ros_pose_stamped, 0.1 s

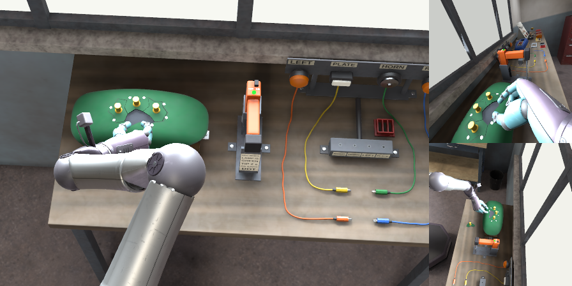R 634 35 157, 76 7 -65, 11 -99 1, 11, tips 15 28 124, 15 65 126, 7 44 74, -10 40 66, -21 39 59. Camera -95 -200 1649, 42 3 -90, 9 -100 1
pose: {position: {x: 0.6343, y: 0.0349, z: 0.1571}, orientation: {x: -0.907, y: -0.053, z: -0.417, w: 0.017}}
gripper: {position: 0.0112}
thumb: {thumb_x: 0.0150, thumb_y: 0.0283, thumb_z: 0.1242}
index: {index_x: 0.0151, index_y: 0.0651, index_z: 0.1256}
middle: {middle_x: 0.0065, middle_y: 0.0439, middle_z: 0.0738}
ring: {ring_x: -0.0099, ring_y: 0.0401, ring_z: 0.0657}
little: {little_x: -0.0213, little_y: 0.0392, little_z: 0.0591}

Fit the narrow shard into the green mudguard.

pose: {position: {x: 0.5916, y: 0.0026, z: 0.1391}, orientation: {x: -0.880, y: -0.250, z: -0.390, w: 0.101}}
gripper: {position: 0.0115}
thumb: {thumb_x: 0.0151, thumb_y: 0.0285, thumb_z: 0.1243}
index: {index_x: 0.0146, index_y: 0.0653, index_z: 0.1256}
middle: {middle_x: 0.0065, middle_y: 0.0438, middle_z: 0.0736}
ring: {ring_x: -0.0099, ring_y: 0.0401, ring_z: 0.0658}
little: {little_x: -0.0210, little_y: 0.0392, little_z: 0.0586}
